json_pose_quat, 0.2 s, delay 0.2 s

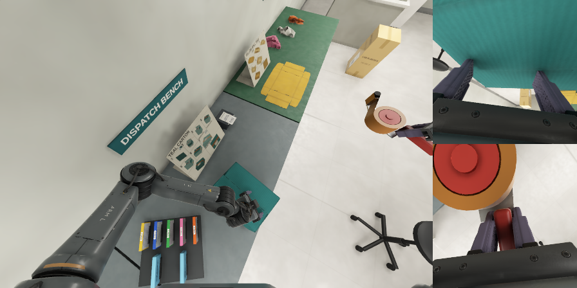R 524 -765 492, 40 7 -91, 46 -88 13, 26. L 269 -179 255, 23 -50 -83, 91 42 -1, 94. Base. Head 0 64. Camera 222 0 1003, 44 0 -90, 0 -100 0
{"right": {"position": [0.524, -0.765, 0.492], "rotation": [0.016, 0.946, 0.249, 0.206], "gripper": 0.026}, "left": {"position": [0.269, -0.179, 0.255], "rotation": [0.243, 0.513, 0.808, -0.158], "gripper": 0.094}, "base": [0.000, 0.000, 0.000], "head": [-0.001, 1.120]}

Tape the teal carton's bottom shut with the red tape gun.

{"right": {"position": [0.524, -0.765, 0.494], "rotation": [0.014, 0.946, 0.248, 0.210], "gripper": 0.000}, "left": {"position": [0.268, -0.183, 0.252], "rotation": [0.242, 0.515, 0.808, -0.155]}, "base": [0.003, 0.007, -0.005]}
